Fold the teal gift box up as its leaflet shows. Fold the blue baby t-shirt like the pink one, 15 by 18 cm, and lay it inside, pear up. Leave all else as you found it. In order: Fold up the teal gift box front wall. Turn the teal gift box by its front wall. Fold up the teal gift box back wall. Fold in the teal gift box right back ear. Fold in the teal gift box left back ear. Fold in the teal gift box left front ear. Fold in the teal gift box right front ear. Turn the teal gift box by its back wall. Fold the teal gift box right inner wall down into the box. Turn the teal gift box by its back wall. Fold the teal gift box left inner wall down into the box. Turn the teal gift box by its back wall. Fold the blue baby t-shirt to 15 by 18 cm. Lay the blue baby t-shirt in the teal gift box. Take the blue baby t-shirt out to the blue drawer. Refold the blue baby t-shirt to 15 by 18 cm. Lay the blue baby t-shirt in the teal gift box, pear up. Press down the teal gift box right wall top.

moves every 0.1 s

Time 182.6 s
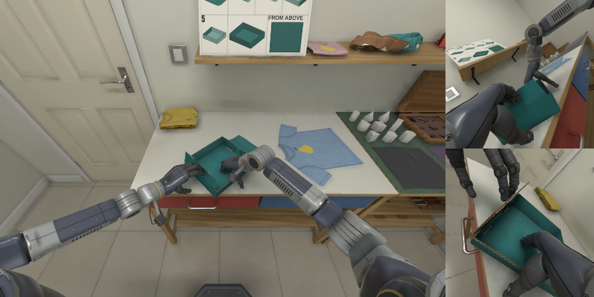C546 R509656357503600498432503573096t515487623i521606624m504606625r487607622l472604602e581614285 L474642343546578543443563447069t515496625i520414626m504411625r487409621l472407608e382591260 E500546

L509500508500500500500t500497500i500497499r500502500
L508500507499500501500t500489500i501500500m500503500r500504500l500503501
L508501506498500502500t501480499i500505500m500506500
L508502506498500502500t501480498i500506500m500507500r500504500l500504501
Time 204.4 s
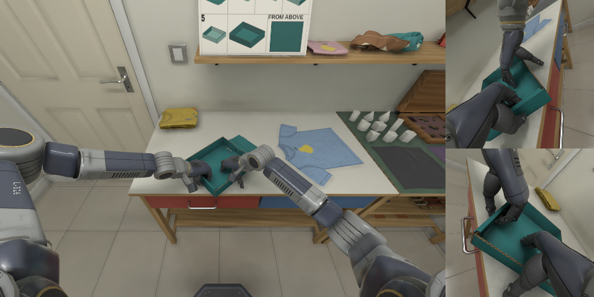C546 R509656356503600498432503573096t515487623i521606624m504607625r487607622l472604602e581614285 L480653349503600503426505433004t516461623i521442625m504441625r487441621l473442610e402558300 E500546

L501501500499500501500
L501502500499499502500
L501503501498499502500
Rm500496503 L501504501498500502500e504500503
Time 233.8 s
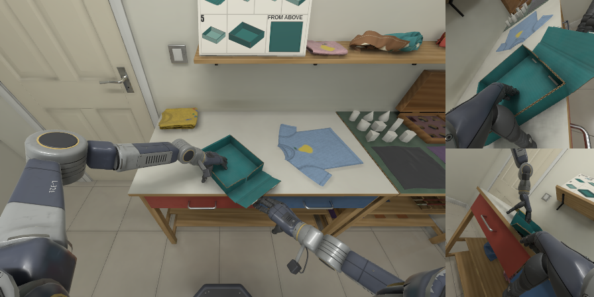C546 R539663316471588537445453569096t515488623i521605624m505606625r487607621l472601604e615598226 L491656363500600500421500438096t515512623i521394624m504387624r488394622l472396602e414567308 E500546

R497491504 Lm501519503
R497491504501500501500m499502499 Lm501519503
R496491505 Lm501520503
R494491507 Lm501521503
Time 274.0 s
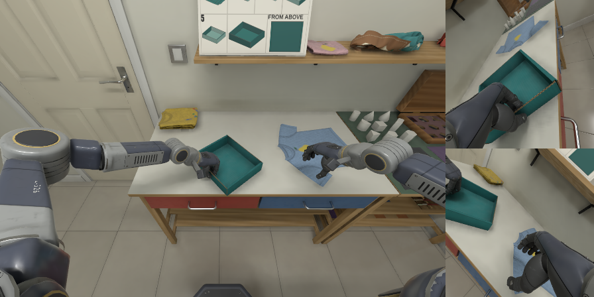C546 R580622345498600508474492596062t515508624i521585625m504585625r488586621l472588609e627560248 L487652357500600499420500440000t516461624i521448626m504448625r488449621l472451609e409563304 E500546

L500499498501498500500t502478491i499514495l501501500
L500498497501495500500i498514494r500502499
L501498496500493500500i497515494l500501500
L501499496500492500500
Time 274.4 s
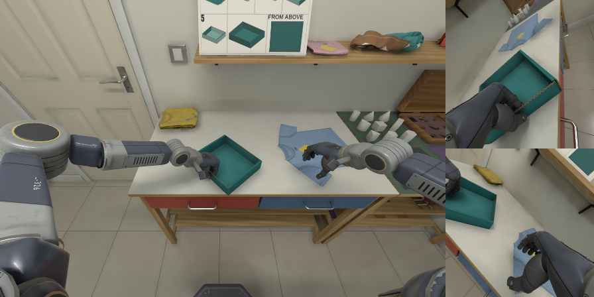C546 R580622345498600508474492596062t515508624i521585625m504585625r488586621l472588609e627560248 L488652357500600500424500435000t516461624i520448626m504448625r488449621l472451610e411559305 E500546

L502499496500491500500e506491503
L502499495500491500500e502499501
L502499495500490500500
L502499496500489500500
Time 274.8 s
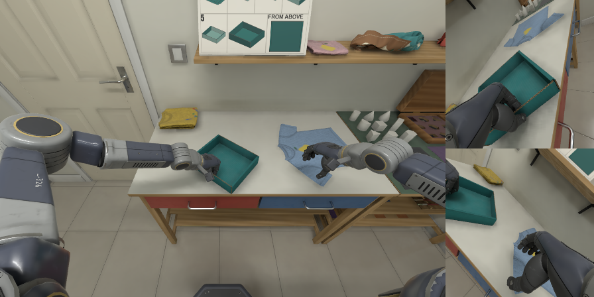C546 R580622345498600508474492596062t515508624i521585625m504585625r488586621l472588609e627560248 L489651355500600500432500427000t514461624i517448626m504448625r488449621l472451609e412557306 E500546

L502499496500489500500
L503500496500489500500
L503500497500489500500
L503499497501489500500
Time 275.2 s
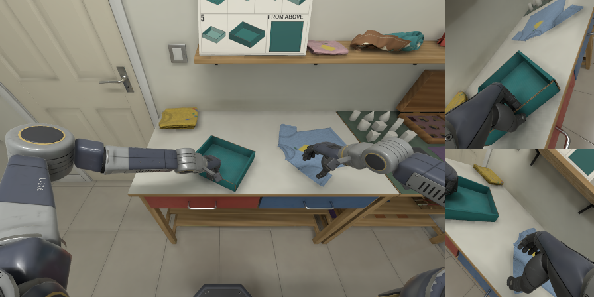C546 R580622345498600508474492596062t515508624i521585625m504585625r488586621l472588609e627560248 L490651354500600499446500416000t514461624i517448626m504448625r488449621l472451609e411563306 E500546

L503499498501489500500
L504499498500489500500
L504500498500489500500e507506503
L504500498500490500500
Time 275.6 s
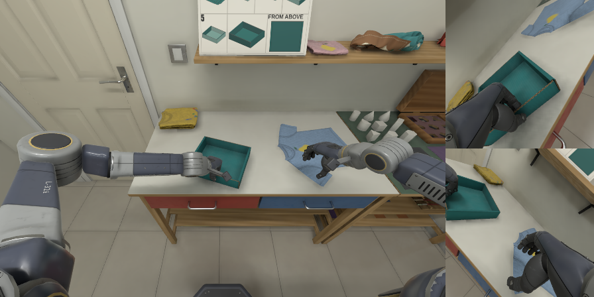C546 R580622345498600508474492596062t515508624i521585625m504585625r488586621l472588609e627560248 L492651353500600500461500408000t514461624i517448626m504448625r488449621l472451609e413567306 E500546

L504500498500490500500
L503499499500490500500t504478491m501504499r500501500l499501500
L503499500500490500500
L503499500500491500500l501501499
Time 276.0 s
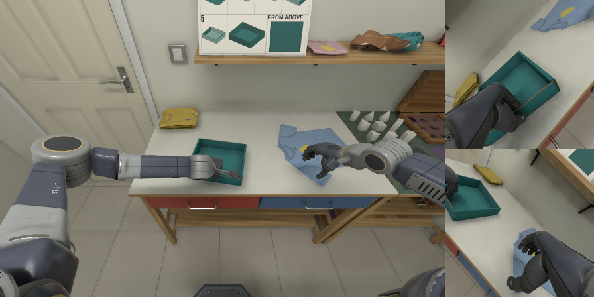C546 R580622345498600508474492596062t515508624i521585625m504585625r488586621l472588609e627560248 L494652353500600500476500403000t514461624i517448626m504448625r487449622l471451610e416570307 E500546

L503499500500492500500
L503499500500492500500
L502500500500494500500
L501500499500497500500i502516493
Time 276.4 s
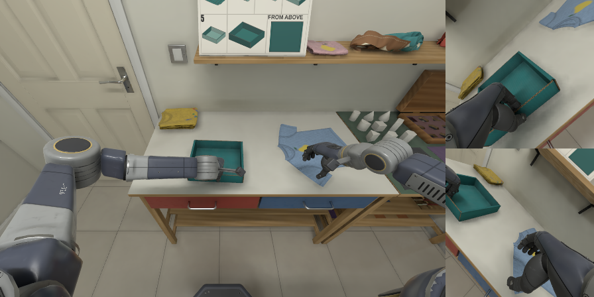C546 R580622345498600508474492596062t515508624i521585625m504585625r488586621l472588609e626560248 L495652354501600500487500401000t515461624i517448626m505448625r487449622l472451609e419572308 E500546

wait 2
Ll499500500
hold
L498499499
Ll502501500e501497501
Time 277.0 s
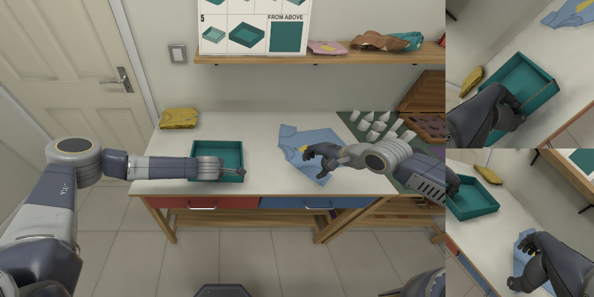C546 R580622345498600508474492596062t515508624i521585625m504585625r488586621l472588609e627560248 L495652354500600500487500401000t515461624i517448626m505449625r487449622l471451609e420572308 E500546

hold
hold
L499500499t503482493i502513495m500503499l499500500
Lt501493498i501505499m500501500l499500500
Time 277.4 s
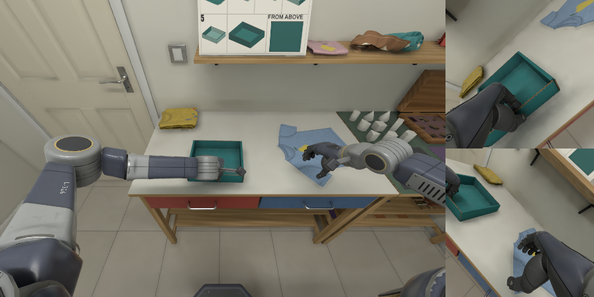C546 R580622345498600508474492596062t515508624i521585625m504585625r488586621l472588609e627560248 L495651354500600500487500401000t515461624i518448626m504448625r487450622l472452609e420571309 E500546

Lt500501500i499499500m500499500r500499500l500499500
Lt500502500i499498500m500498500r500498500l499498500
Lt500502500i499493501m500496500r500496500l500496500
Lt500502499i499494500m500496500r500495500l500496500
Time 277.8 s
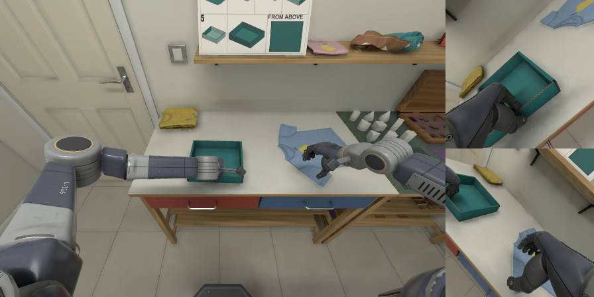C546 R580622345498600508474492596062t515508624i521585625m504585625r488586621l472588609e627560248 L495651354500600500487500401004t514465625i517447626m504445625r487447621l471449609e420572309 E500546

Li499493500r500497500
Li499495500l500498500
Lt501499500i501496499m500498500r500497500l501493500
Ll500493500
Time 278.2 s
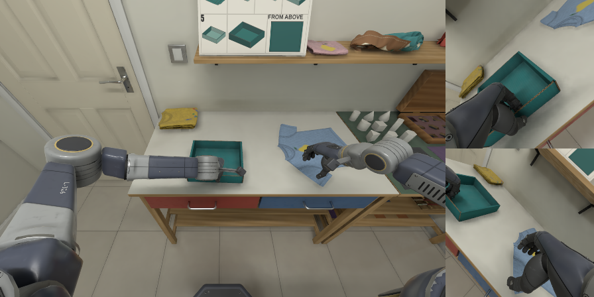C546 R580622345498600508474492596062t515508624i521585625m504585625r488586621l472588609e627560248 L495651354500600500487500401008t515465624i517442626m504443625r487443621l472443609e420572309 E500546

Lt501502501i503496500m500496500r500494500l500493500
Li503496500m500496500r500495500l500494500
Lt500503500
hold
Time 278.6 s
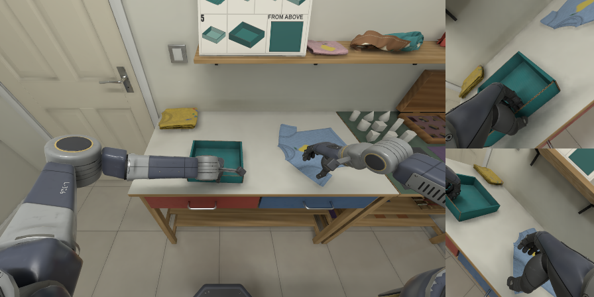C546 R580622345498600508474492596062t515508624i521585625m504585625r488586621l472588609e627560248 L495651354500600500487500401014t515468624i521438625m504439625r487438621l472436609e420572309 E500546

Lt500502500i501498500m500498500r500498500l500498500
Lt500503500i500497500m500497500r500497500l500497500
hold
hold
L499499499t500503500i500497500m500497500r500498500l500497500
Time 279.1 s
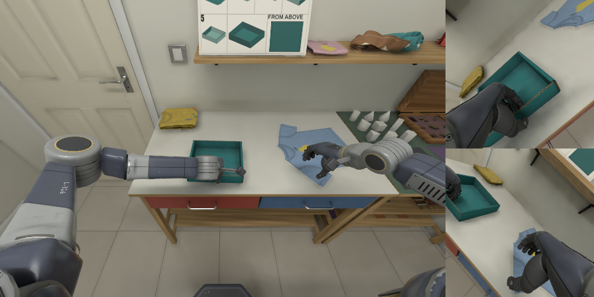C546 R580622345498600508474492596062t515508624i521585625m504585625r488586621l472588609e627560248 L495651354500600500487500401020t515471624i521435625m504435625r487435621l472433609e420572309 E500546

L499493499r500498500
L499487499t500503500m500497500r500497500l500497500
L499484499t500503500i500497500m500497500r500497500l500497500
L499483499t500503500r500497500
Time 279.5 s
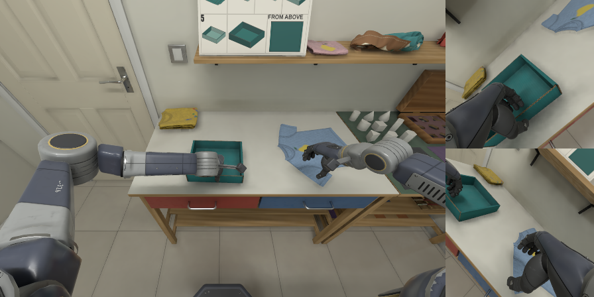C546 R580622345498600508474492596062t515508624i521585625m504585625r488586621l472588609e627560248 L495646354500600500488500401028t515474624i521432625m504431625r487431621l472429609e419569309 E500546

L498482499t500504500i500496500m500496500r500496500l500496500e499487501
L496482499
L491482497501500500500t500504500i500496500m500496500r500496500l500496500
L485482496
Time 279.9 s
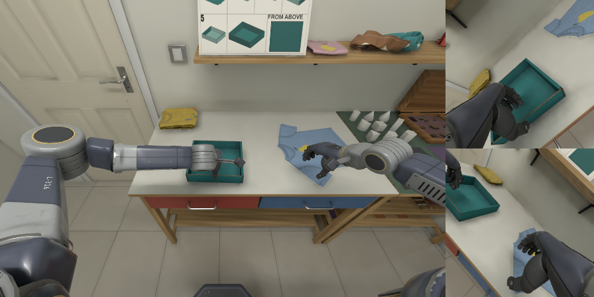C546 R580622345498600508474492596062t515508624i521585625m504585625r488586621l472588609e626560248 L493638353500600501487501401036t515479624i521427626m504427625r487427622l473425609e416564308 E500546

L478481495501500500500t500505500i500496500m500496500r500496500l500496500
L474481495502501500500t500503500m500498500r500498500l500498500e476486488
L471481494502501500500t500505500i500496500m500496500r500496500l500496500e473484484
L470482494502501500500t500503500e473484482
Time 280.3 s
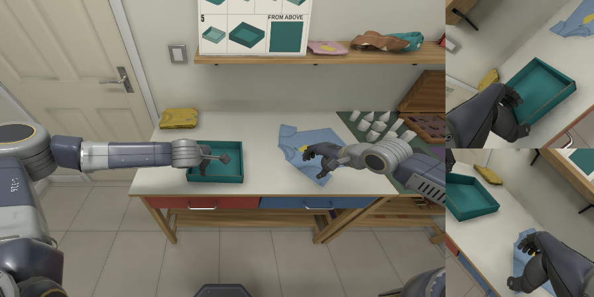C546 R580622345498600508474492596062t515508624i521585625m504585625r488586621l472588609e627560248 L481630351500600503487503401045t515483624i521423626m504423625r487423622l473421609e406558303 E500546

L469484494t500504500i500496500m500495500r500495500l500495500e474486480
L468486494502501499500m500497500r500497500l500498500e474488477
L467489494t501503500i500497500m500497500r500497500l500497500
L465492494t501503500i500497500m500498500r500498500l500498500
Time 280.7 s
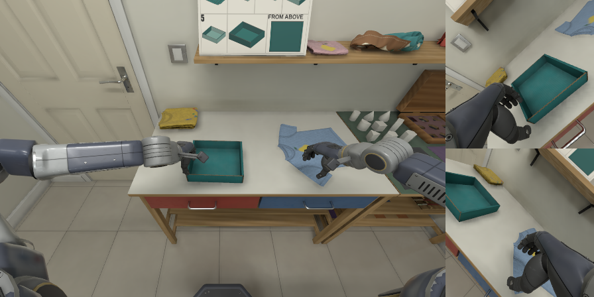C546 R580622345498600508474492596062t515508624i521585625m504585625r488586621l472588609e627560248 L467625349501600506485506401052t515487624i521419626m504419625r487419622l472417609e394552292 E500546

L465495495501501500500l500498500
L465496495t500503500i500498500m500498500r500498500l500498500e481491473
L466498495t500502500e482490473
L467498495501501500500t500502500i500498500m500498500r500498500l500498500e483492472
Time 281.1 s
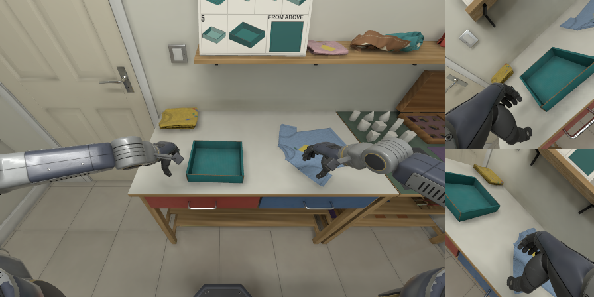C546 R580622345498600508474492596062t515508624i521585625m504585625r488586621l472588609e627560248 L452623348501600507484507401057t515490624i521417626m504417625r487417622l472414609e384549280 E500546

L467498495l500499500e485492472
L468498495t500502500i500498500m500498500r500498500l500499500e488491474
L470498496t500501500e491491477
L471498496501501500500t500501500l500499500e493491478
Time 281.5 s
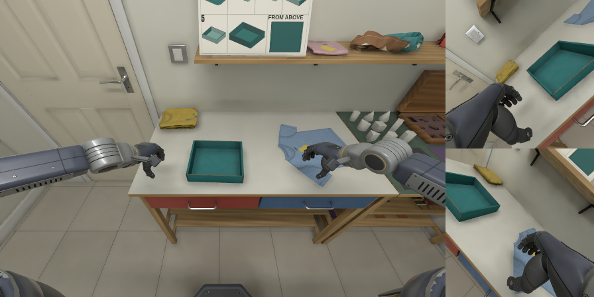C546 R580622345498600508474492596062t515508624i521585625m504585625r488586621l472588609e627560248 L439623346501600508483508402061t515491624i521415626m504415625r487415622l472413609e379546268 E500546

L472498496t500501500i500499500m500499500e494489478
L474498496e495495481
L484498497e496502488
Le498502496
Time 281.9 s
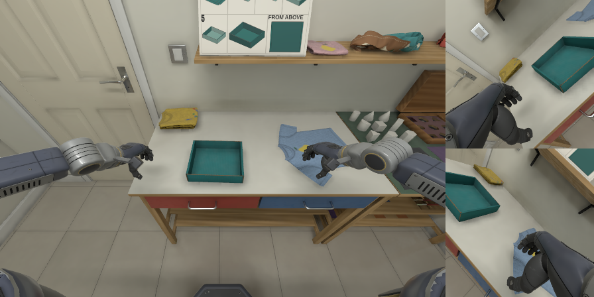C546 R580622345498600508474492596062t515508624i521585625m504585625r488586621l472588609e627560249 L430622345502600508483508402062t515492624i521415626m504415625r487415622l472412609e377543260 E500546

hold
hold
hold
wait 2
L501500499
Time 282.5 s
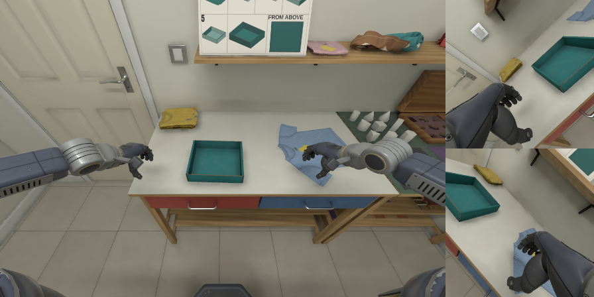C546 R580622345498600508474492596062t515508624i521585625m504585625r488586621l472588609e627560248 L430622345501600508483508402062t515492624i521415626m504415625r487415622l472412609e376543260 E500546

hold
hold
hold
hold
Le497513498
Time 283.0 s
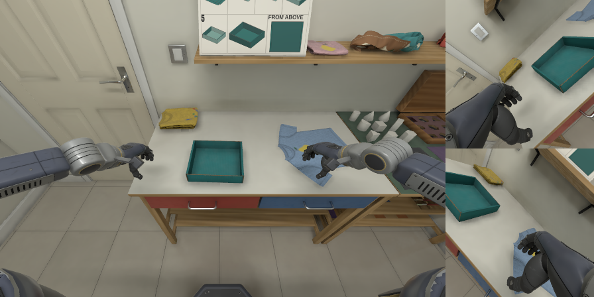C546 R580622345498600508474492596062t515508624i521585625m504585625r488586621l472588609e627560248 L430622345501600508483508402062t515492624i521415626m504415625r487415622l472412609e376544260 E500546

Le494523494
Le496520496
hold
hold
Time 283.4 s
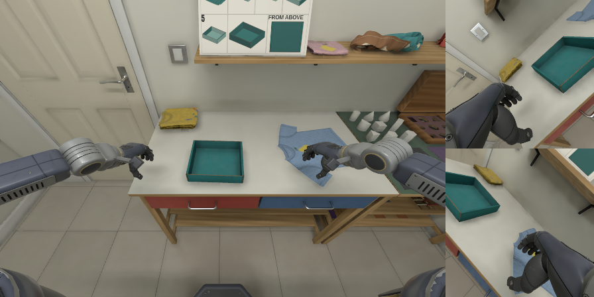C546 R580622345498600508474492596062t515508624i521585625m504585625r488586621l472588609e627560248 L430622345501600508483508402062t515492624i521415626m504415625r487415622l472412609e375551258 E500546

hold
hold
B500498500
B502492500
B504484500
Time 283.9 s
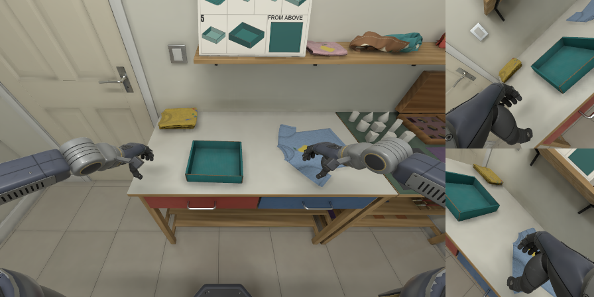C546 R580622345499600508474492596062t515508624i521585625m504585625r488586621l473588609e627560249 L431622345502600508483509402062t515492624i521415626m504415625r487415622l472412609e375551258 E500546

B506475500
B507467500
B509460499
B510454499
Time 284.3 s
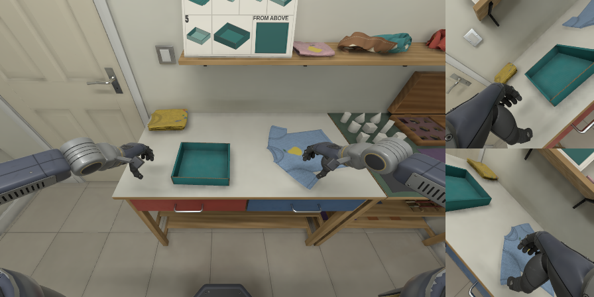C546 R580622345498600508474492596062t515508624i521585625m504585625r488586621l473588609e625560248 L431622345502600508483508402062t515492624i521415626m504415625r487415622l472412609e373551258 E500546

B512448500
B513443500
B513439499
B514436499
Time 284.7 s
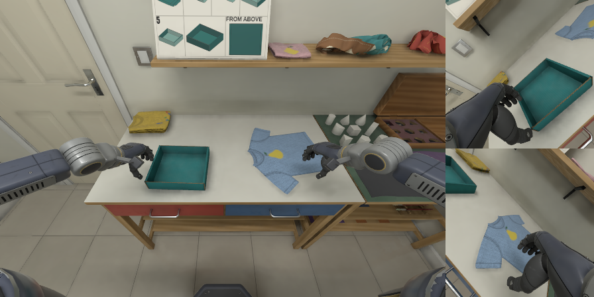C546 R580622345498600508474492596062t515508624i521585625m504585625r488586621l473588609e624560248 L430622345502600508483508402062t515492624i521415626m504415625r487415622l472412609e372551257 E500546

B515434500
B515433500
B515433499
B514434499
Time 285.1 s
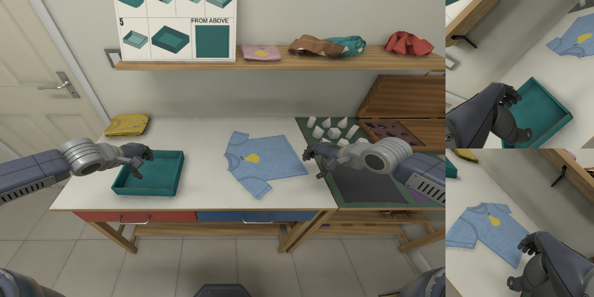C546 R580622345498600508474492596062t515508624i521585625m504585625r488586621l473588609e623560248 L430622345501600508483508402062t515492624i521415626m504415625r487415622l472412609e371551257 E500546

B514436500
B513440500
R499499499 B513444499
B512449499
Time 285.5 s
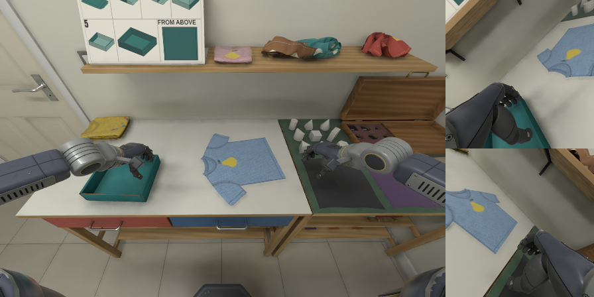C546 R580622345498600508474491596062t515508624i521585625m504585625r488586621l473588609e623560248 L430622345501600508483508402062t515492624i521415626m504415625r487415622l472412609e371551257 E500546

B510455500
B508463500
B507470500
B505477500
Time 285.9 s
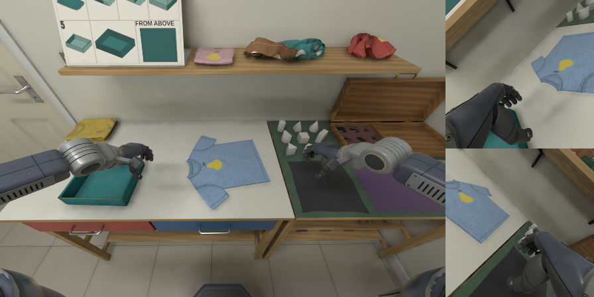C546 R579622345498600508474491596062t515508624i521585625m504585625r488586621l473588609e625560248 L430622345501600508483508402062t515492624i521415626m504415625r487415622l472412609e372551257 E500546

B503486500
B501494500
hold
hold
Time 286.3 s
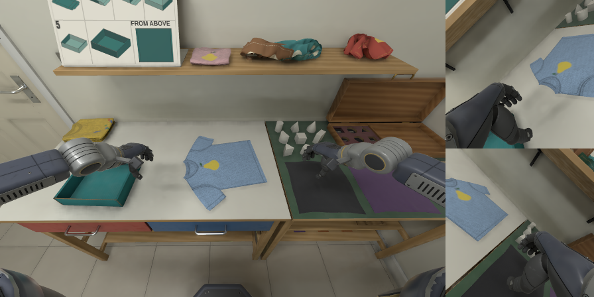C546 R580622345498600508474492596062t515508624i521585625m504585625r488586621l473588609e627560248 L430622345501600508483508402062t515492624i521415626m504415625r487415622l472412609e375551258 E500546

hold
hold
hold
R493502508t500499500i500501500m500501500 L507502506500498500500t500501500r500499500l500499500
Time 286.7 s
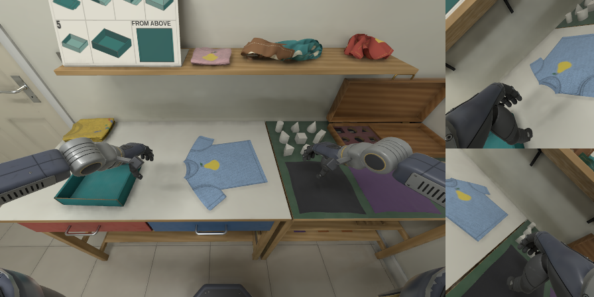C546 R580622345498600508474492596062t515508624i521585625m504585625r488586621l472588609e627560249 L430622345501600508483508402062t515492624i521415626m504415625r487415622l472412609e375551258 E500546

R484504516500501500500i500502500m500502500r500501500l500501500 L512505513500497500500i500499500m500499500r500498500
R480506521t500499500 L515507517500496500500t500501500
R480507522499501500500t500498500r500501500l500501500 L516507518499496500500t500502500i500498500m500498500r500498500l500499500
R480506522e490503533 L517506517499496500500
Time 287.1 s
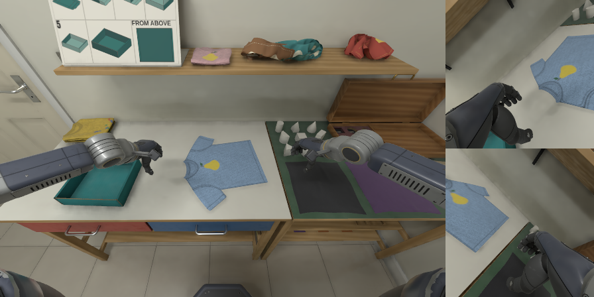C546 R571625355498600507475493597065t515507624i521587625m504587625r488587621l472589609e624563260 L437626353501600507489507401065t515493624i521413626m504413625r487412622l472410609e378556268 E500546

R480506522500501500500i500501500m500501500r500502500l500501500 L517506517500496500500m500498500l500499500
R479506523500502500500t500499500 L518506518500496500500t500501500i500499500e514509528
R477507524t500499500i500502500m500502500l500502499 L518507520500495500500t500502500i500498500r500498500l500499500e517507530
R476507525500501500500t500499500 L519508521500495501500m500499500
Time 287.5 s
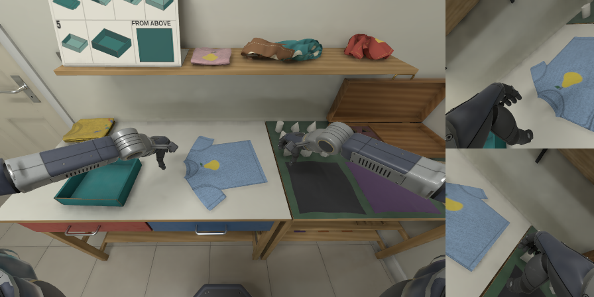C546 R562628366498600506477494597067t515506624i521588625m504588625r488589621l473589609e619565275 L445629362500600506496506400068t515495624i521411626m504412625r487411622l472410609e384559280 E500546

R477507525500501500500t500498500m500502500r500501500 L519508520500495501500t500502500m500498500l500498499
R477507525500502500500i500501500 L519507520500495500500
R476508525t500498500i500501500r500502500l499504499e475504532 L519508520500495500500i500499500r500499500
R476508526500501500500i500501500m500501500 L519509520500495500500t500501500m500499500
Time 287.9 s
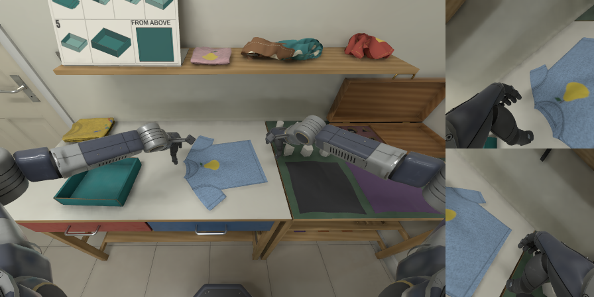C546 R551632377499600505479494598071t515504624i521589625m504590625r488590621l473590609e609567288 L454632371499600505503505400071t515496624i521410626m504410625r487410622l473411609e393564292 E500546

R477508526500501500500i500501500m500501500l499504499 L519510521500495500500i500499500
R478510525500501499500t500499500i500501500 L517511521499496500500e525508520
R480512524499501499500 L515512520499496500500e525507518
R481513524499501500500 L514514519499496500500e527510517
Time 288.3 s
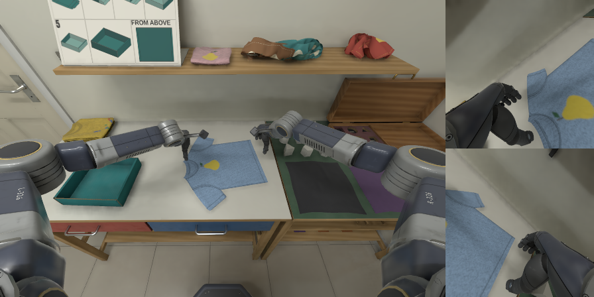C546 R542637389499600504481496598072t515503624i521590625m504590625r488591621l472592608e597570299 L461638380499600504510504401072t515497624i521410626m504409625r487409622l473411609e404568300 E500546

R482515524499501500500 L513515519499496500500e527511515
R483516522 L512515518499496500500e527511513
R484517521499501500500 L511516516499496499500e525510511
R487518518 L508516513500497500500
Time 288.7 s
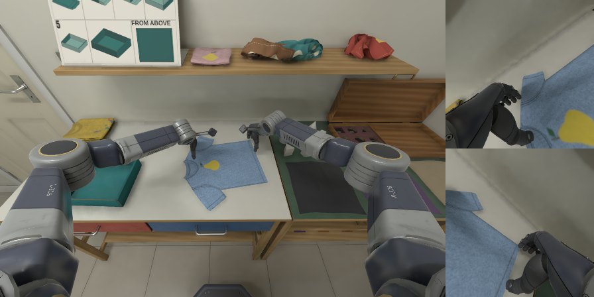C546 R535644398499600502482498598072t515503624i521590625m504590625r488591621l472592608e583575306 L466645388500600501515501401072t515497624i521410626m504409625r487409622l473411609e415572306 E500546

R490519514 L506518510500497500500
R493520508500500499500 L504519506
R496521504 L503518502
R498513501 L501511500
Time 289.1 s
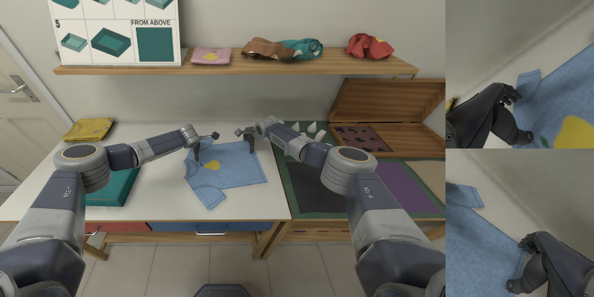C546 R532654403500600500482500598072t515503624i521590625m504590625r488591621l472592608e572581309 L468654391500600501518501402072t515497624i521410626m504409625r487409622l473411609e422577308 E500546

hold
hold
hold
hold
L499499499
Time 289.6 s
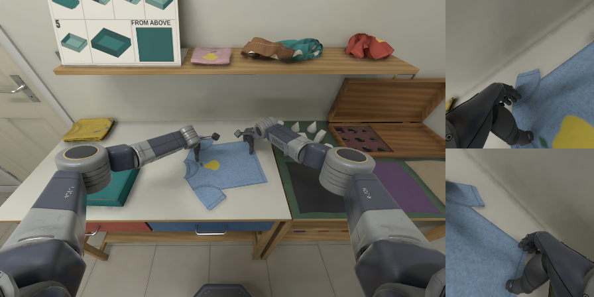C546 R532654403500600501482499598072t515503624i521590625m504590625r488591621l472592608e571581309 L468654391500600501518501402072t515497624i521410626m504409625r487409622l473411609e422578308 E500546

R500498498 L499498499
L499498499
R501498498
hold
